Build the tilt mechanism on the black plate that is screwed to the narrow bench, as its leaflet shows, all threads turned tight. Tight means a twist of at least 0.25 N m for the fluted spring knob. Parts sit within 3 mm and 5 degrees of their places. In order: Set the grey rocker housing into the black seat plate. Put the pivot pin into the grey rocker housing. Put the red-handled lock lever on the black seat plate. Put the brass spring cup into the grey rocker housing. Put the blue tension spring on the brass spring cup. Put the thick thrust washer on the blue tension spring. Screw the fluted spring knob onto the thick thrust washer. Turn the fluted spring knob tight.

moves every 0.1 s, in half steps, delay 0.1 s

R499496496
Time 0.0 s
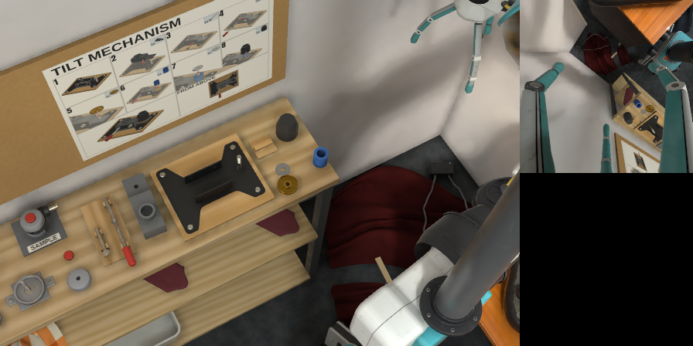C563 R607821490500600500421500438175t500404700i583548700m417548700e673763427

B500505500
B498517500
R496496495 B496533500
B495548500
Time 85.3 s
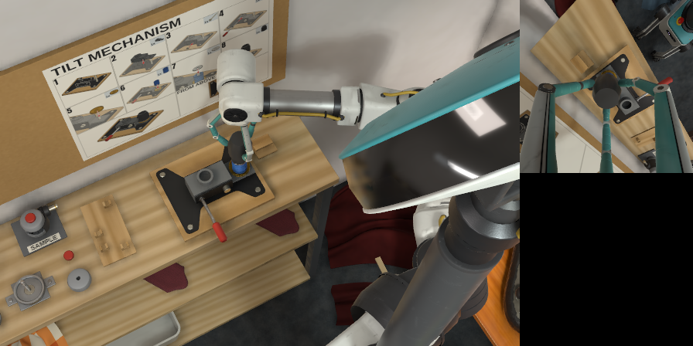C563 R487869458500600500437500422052t500468698i528517699m472516699e575799432

hold
hold
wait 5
R501510496500502500500
R502524495499502503500
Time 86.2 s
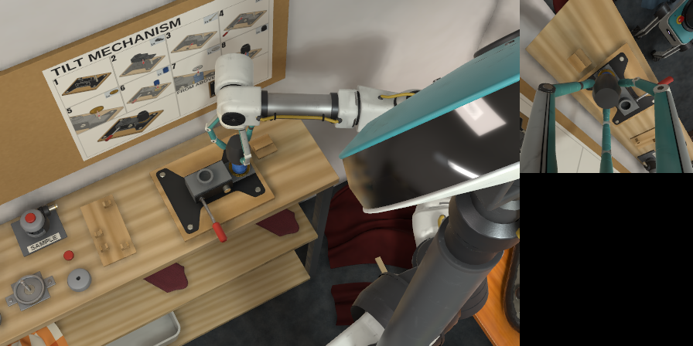C563 R486870458500600500437500422052t500468698i528517699m472516699e574800432

R502540495
R501546497
R501544497
R499534498
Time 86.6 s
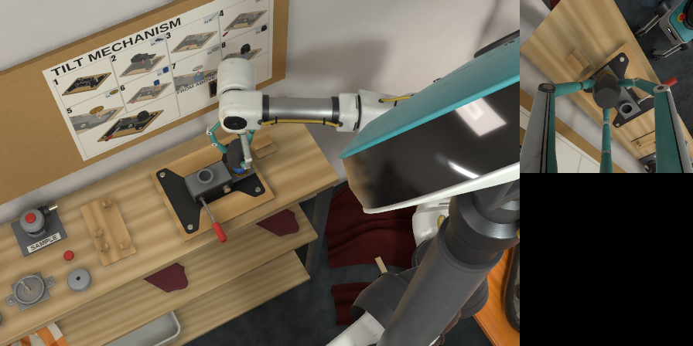C563 R486876457499600499436499423052t500468698i528517699m472516699e575802431

R499524496t500512498i482488495m518490495
R501518496
R501514496
R501512497
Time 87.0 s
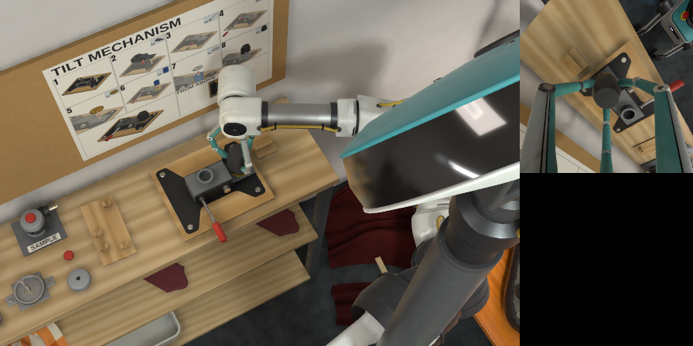C563 R486881457499600499436499423052t500468699i529516699m472516699e575804430

R499506498
Ri482491495
hold
hold
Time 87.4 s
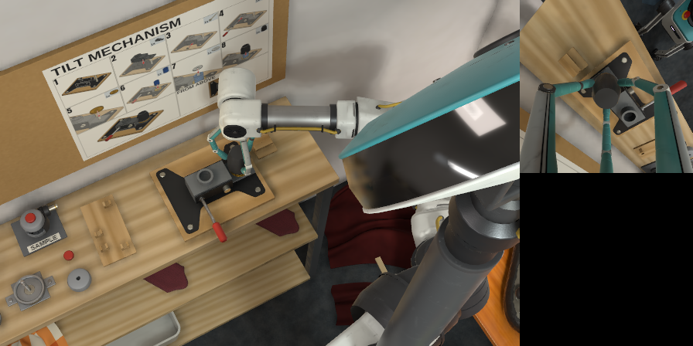C563 R486883457499600499436499423052t500468699i528516699m472516699e575805430

R501500497500546500500e499502498
R501500497499594498500
R501500497499632498500m517488495
R501500497497646499500
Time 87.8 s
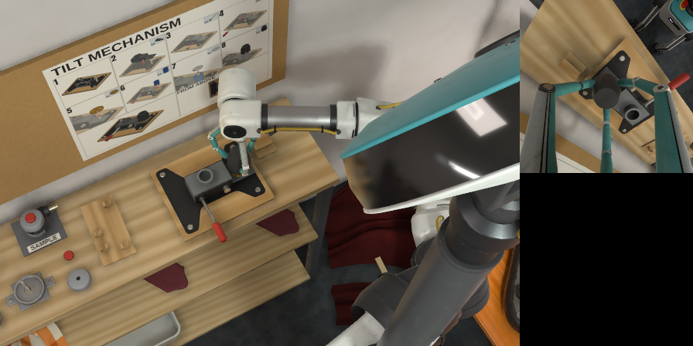C563 R486883457499600500417499444052t500468699i528516699m472517699e574806429

R501498497497648499500
R501498497499650498500
R501498496499650498500e493526488
R499500498499650498500
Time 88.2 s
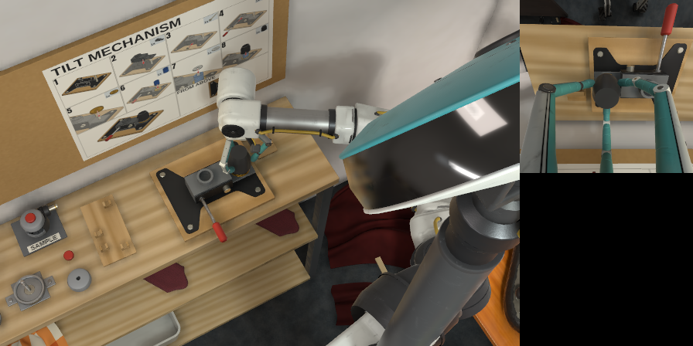C563 R486883457499600499401499512052t500468699i528516699m472517699e574809427

R501498497499650498500
R501498497499650498500
R501498497499650498500
R501498497500650500500e491532482
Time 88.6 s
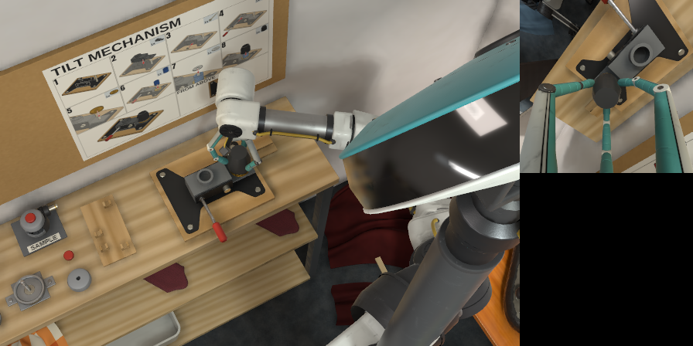C563 R486883457500600499442501582052t500468699i528516699m472517699e572814425

R501498497500650500500i480491494m516488495
R501498497500650500500
R501498496499650498500
R499498496499650498500e480536475
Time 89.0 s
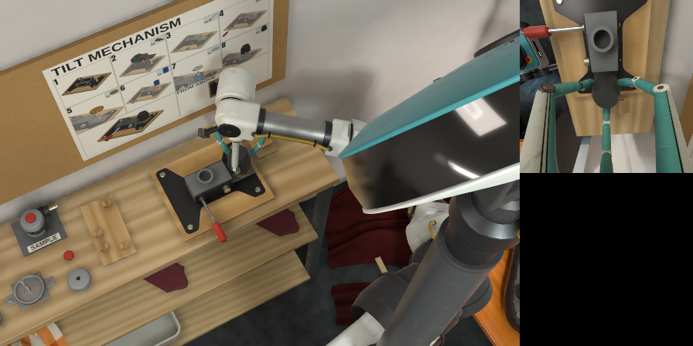C563 R486883457499600499522501598052t500467699i528516699m473516699e571820422

R501498496499650498500
R499498496499650498500
R501498496499650498500
R499498496499642498500t500510498i486493497m512491497
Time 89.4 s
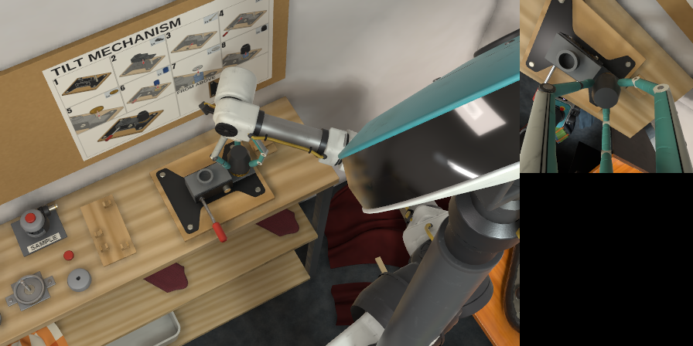C563 R486883457499600499591501540052t500467699i528516699m472516699e566828416

R499500496499604498500t500503499i495498499m504497499
R499502496t500499500i501500500m500501500
R499502498501522497500t500499500i501501500m499501500
Rt500498500i501501500m498500500
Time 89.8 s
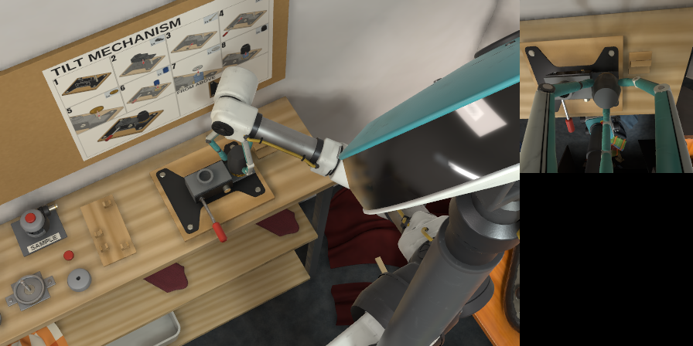C563 R486883457499600498599501488054t500466699i529516699m472517699e563832412

Rt500498500i501501500m498501500
Rt500495500i504503500m495502500
Ri504503500
R499496496m496502501
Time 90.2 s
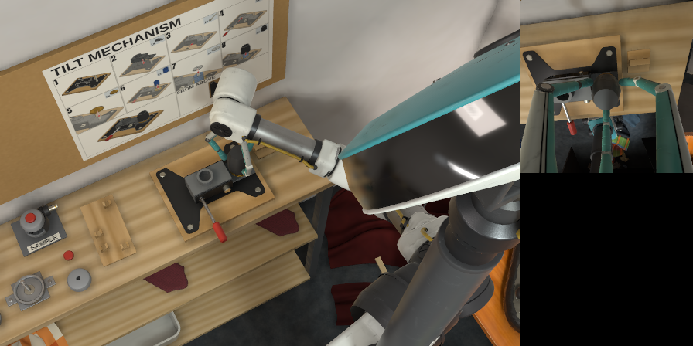C563 R486884457500600499599500485060t500463699i531517699m469518699e563832412

R499496496501498502500t500499501i502501501
R499498496501494502500
R501498497500486500500
R501500497502480499500
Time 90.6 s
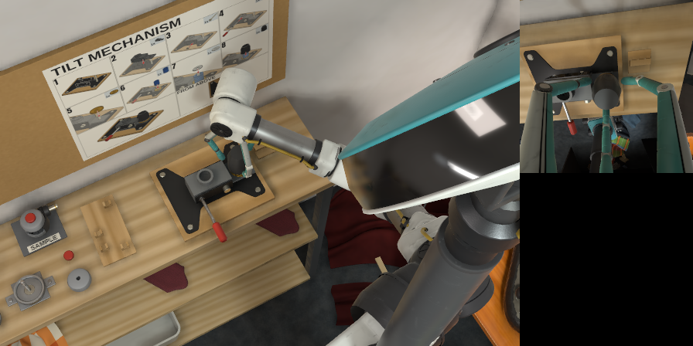C563 R486883457499600499599500486068t500460700i535520700m465520700e563832412

R499500498502456499500e512482517
R499500498502420499500
R499496498500386500500
R499496498500364500500
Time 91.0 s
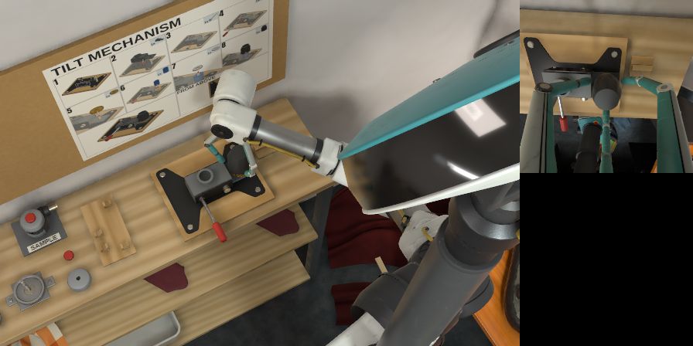C563 R486884457500600500599500516068t500460700i535520700m465520700e565828415

R501498497500358500500
R499498498500356500500e525458534
R501498497500356500500
R499496498498354501500
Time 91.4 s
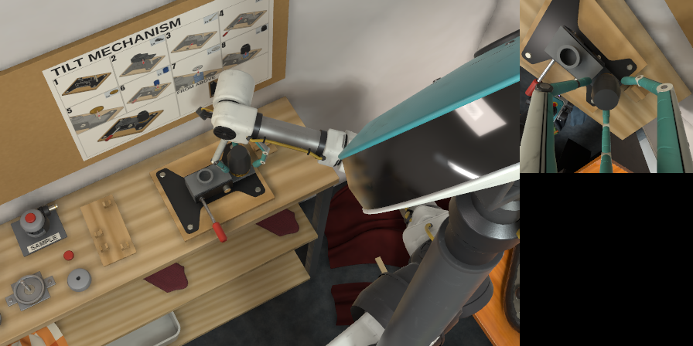C563 R486884457501600500559499581068t500460700i535520700m465520700e569822420

R499496496498354501500
R501496496498354501500
R501498496500356500500
R501498497500356500500e512462521
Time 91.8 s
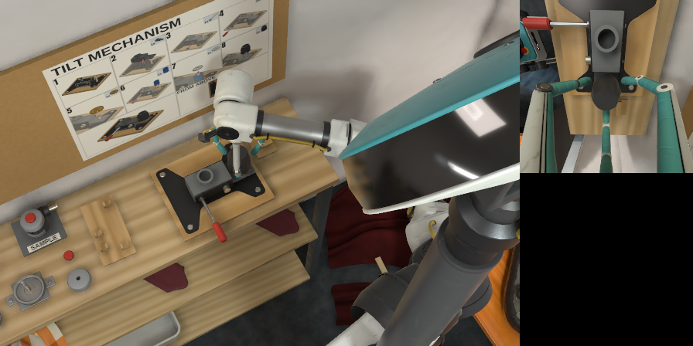C563 R486884457501600500492500600068t500460700i535520700m465520700e571818423

R501498497500356500500
R499496498500354500500
R501496497500354500500
R499496498500354500500
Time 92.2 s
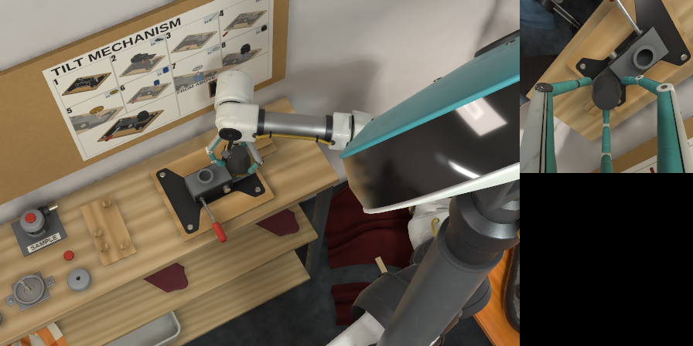C563 R486884457500600501416500555068t500460700i535520700m465520700e573811427

R499498498500356500500
R499498498500356500500
R501498497500356500500
R501496497500354500500e504466516
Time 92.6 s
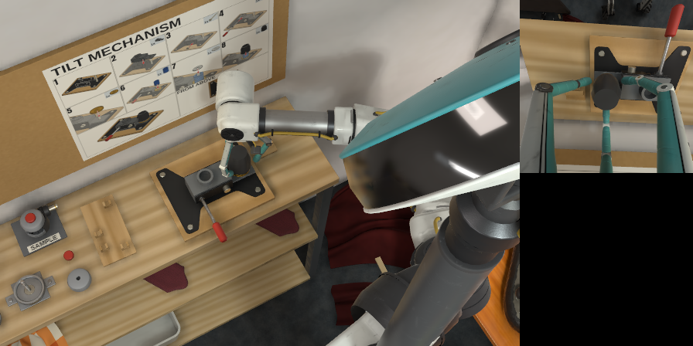C563 R486884457500600501401500488068t500460700i535520700m465520700e573808428

R501496496500354500500
R499496496500354500500
R499498496500356500500
R499498498500356500500
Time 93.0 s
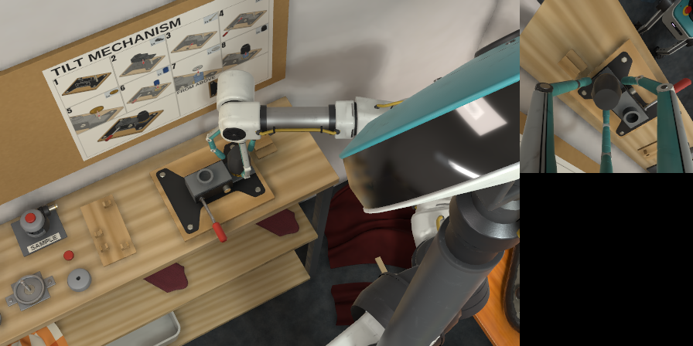C563 R486884457500600500449500414068t500460700i535520700m465520700e574802431

R499498498500356500500
R501496497500354500500
R501496497500378500500
R499496498500422500500
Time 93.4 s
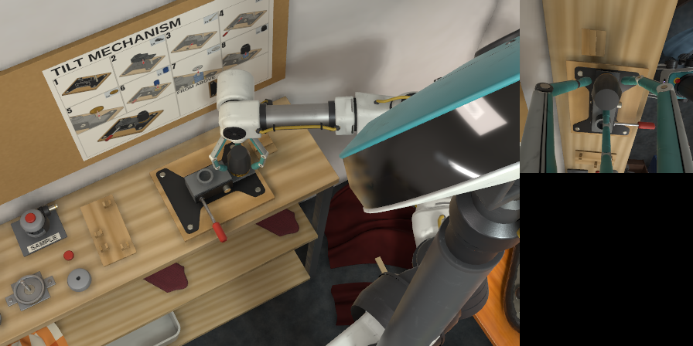C563 R486884457500600500517500401068t500460700i535520700m465520700e574800431

hold
hold
Rt500506500i495497500m505497500
Rt500512500i490494500m510495500
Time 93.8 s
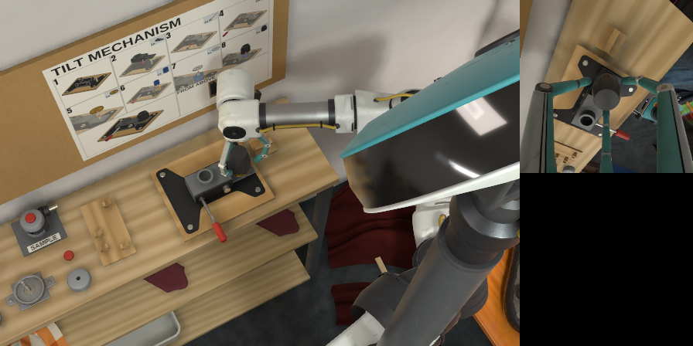C563 R486884457500600499549499413067t500460700i535520700m465520700e574799432

Rt500512500i489494500m511494500
Rt500503499i496498499m504498499
Rt500507497i489494497m510494497
Rt500513495i482490494m518490494
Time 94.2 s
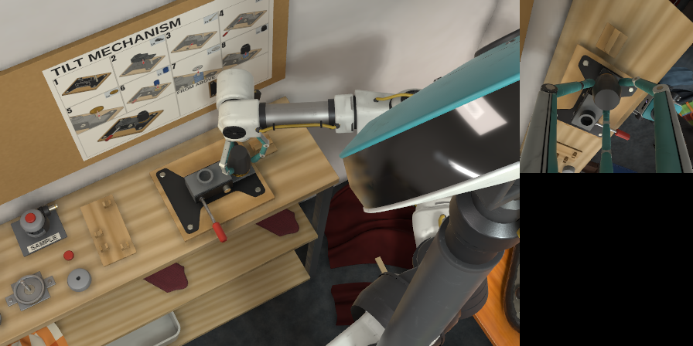C563 R486884457500600499549500413054t500467699i529517700m471517700e574799432

R501496496500522500500t500516496i481489494m519489494
R501496496500564500500t500515497
R501496496502604499500i481491495e503510497
R501496496502628499500
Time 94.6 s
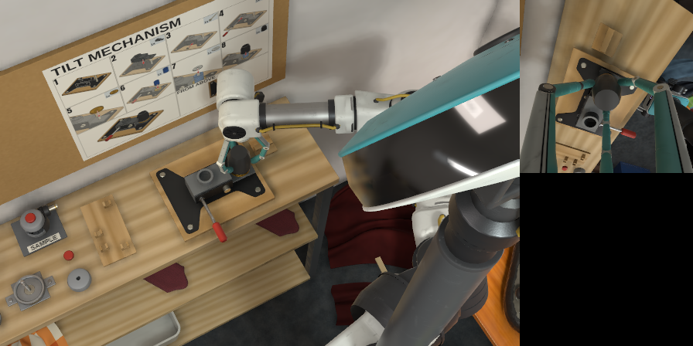C563 R486884457500600499524499403052t500468699i529515699m471516699e574800431

R499496496502636499500
R499496496500640500500
R499496496500640500500
R499496496500640500500
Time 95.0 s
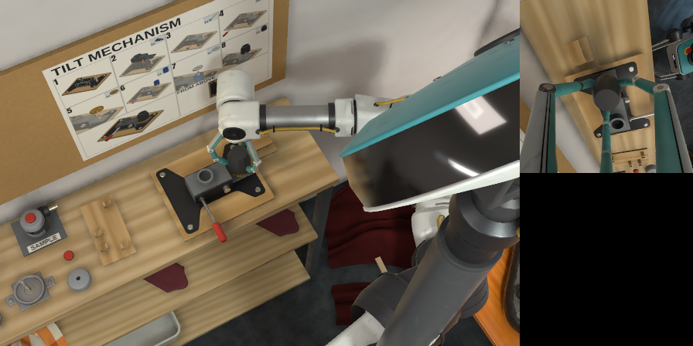C563 R486884457500600500459500409052t500468699i529515699m472516699e574802431

R499496496500640500500i480492495m518489495
R499494496502640499500e498520490
R499496496502642499500
R499494498502640499500
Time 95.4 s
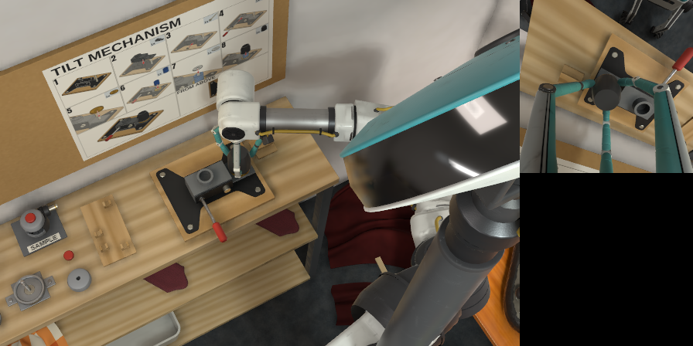C563 R486884457500600500404500473052t500468699i529515699m471516699e574807429

R499496498500640500500
R499494498500640500500
R499494498500642500500e494524489
R499494498500642500500
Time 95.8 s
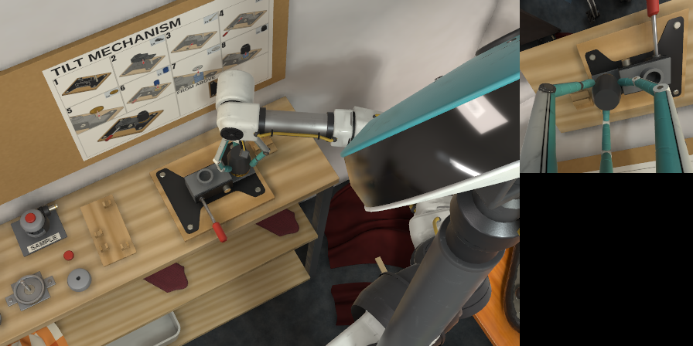C563 R486884457500600500408500540052t500468699i529515699m471516699e573811427

R499494498502640499500
R499494498502640499500i479493495m518489495
R499494498502640499500
R499494498500642500500
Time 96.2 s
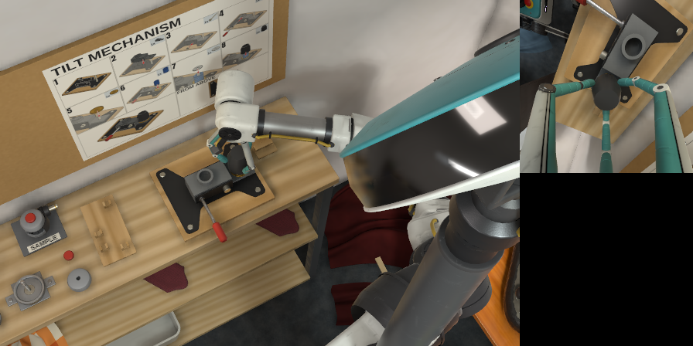C563 R486884457500600500472500596052t500468699i528516699m471516699e571817424

R500494500500640500500e489528481
R500494500500640500500
R499494498502640499500
R501494497502642499500
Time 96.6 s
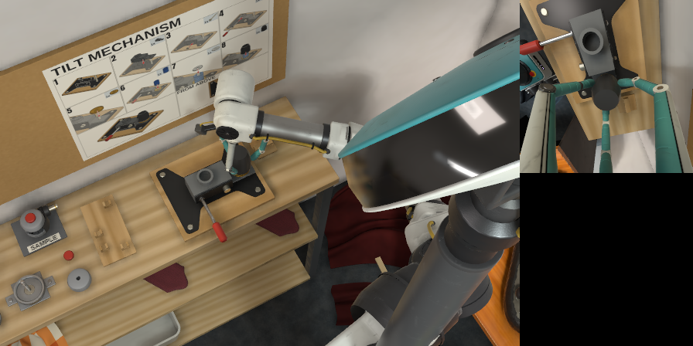C563 R486884457500600500548500588052t500468699i528516699m470515699e569822420

R501496497500618500500t500507499i491496498m510495498e486528479
R501496497500576500500t500499500i501500500m501500500
Rm499500500
Rt500499500i501501500m499501500
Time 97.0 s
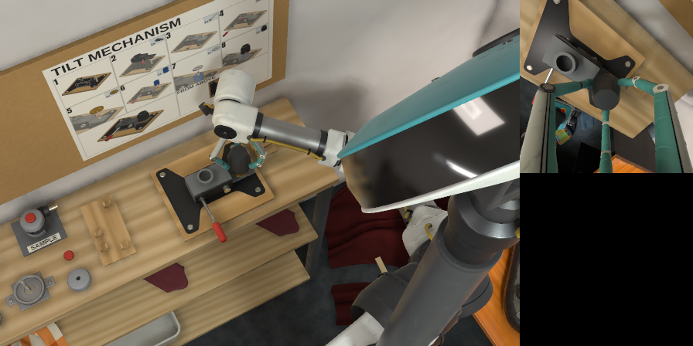C563 R486884458500600500585500552056t500466699i530516700m470516700e568826418

Rt500499500i501502500m498501500
Rt500498500i502502500m498501500
Rt500494500i505503500m496503500
Rt500495500
Ri503502500
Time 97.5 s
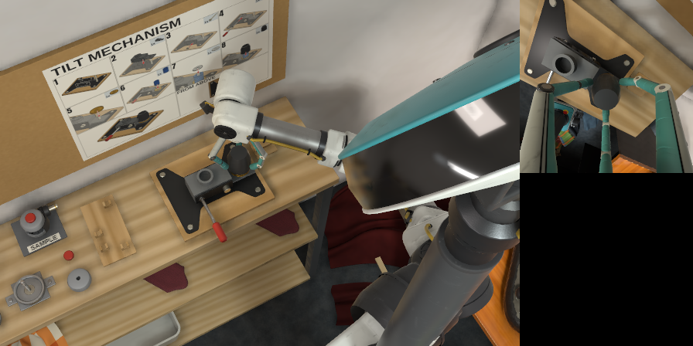C563 R486884457500600500586500552064t500461699i533519699m466519700e568826418

hold
hold
R499500496
hold
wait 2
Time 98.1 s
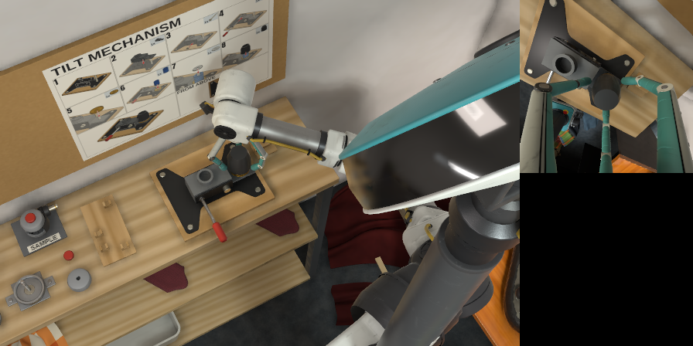C563 R486884457500600500586500552067t500460699i535520699m465520700e567826417

hold
R501496497500458500500
R501496497500414500500
R501496497500378500500
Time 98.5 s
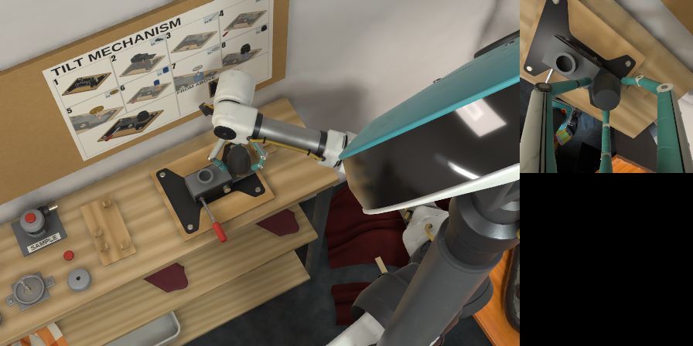C563 R486884457500600500575500566067t500460699i535520699m465520700e568825418

R499498498500364500500
R499498498500360500500e516460528
R499496498500360500500
R501496497500360500500
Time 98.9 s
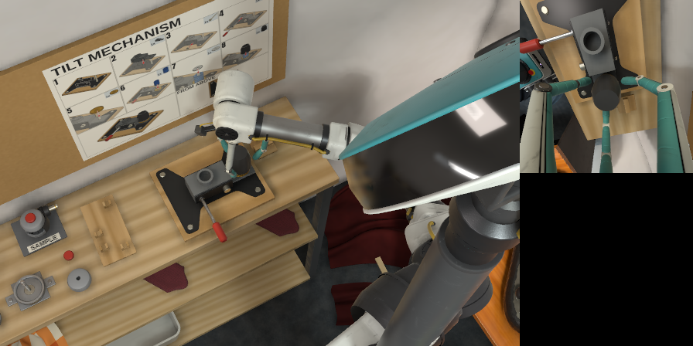C563 R486884457501600500509500600068t500460699i535520699m465520700e570819423

R501496497500360500500
R501498497500360500500
R499498498500360500500
R499498496498360501500
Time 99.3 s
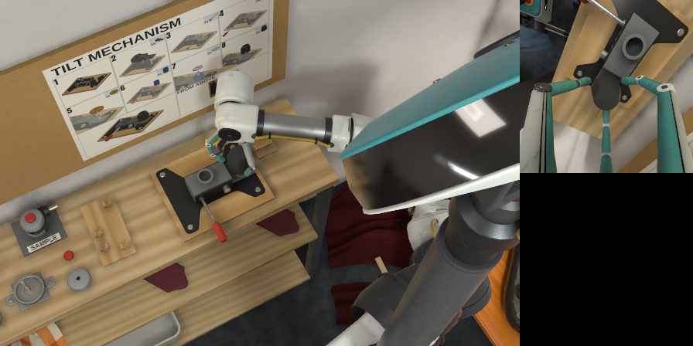C563 R486884457500600501436500577068t500460699i535520699m465520700e572814425

R501496497500360500500e508466516
R501496497500360500500
R501496497500360500500
R499498496500360500500
